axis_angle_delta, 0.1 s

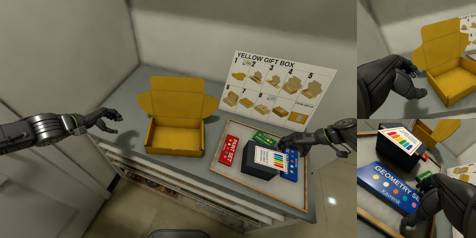R 461 -487 787, -9 5 -99, 40 92 1, 76, tips 13 -5 104, 17 84 105, 3 84 105, -11 83 103, -23 81 89. L 473 220 960, 9 -54 -84, -97 13 -19, 35, tips 13 -15 105, 18 -63 105, 3 -63 105, -10 -64 102, -23 -66 92. Base. Camera 129 0 1420, 63 0 -78, 0 -100 0

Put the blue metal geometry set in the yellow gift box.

right position: -0.2 0.0 -0.1; gripper: 7.5; thumb: 0.0 0.1 0.1; index: 0.0 -0.1 0.0; middle: 0.0 -0.1 0.0; ring: 0.0 0.0 0.0; little: 0.0 0.2 -0.1
left position: 0.0 0.0 0.0; gripper: 3.6; thumb: 0.0 0.0 0.0; index: 0.0 0.0 0.0; middle: 0.0 0.0 0.0; ring: 0.0 0.0 0.0; little: 0.0 -0.1 0.0
base: 0.0 0.0 0.0
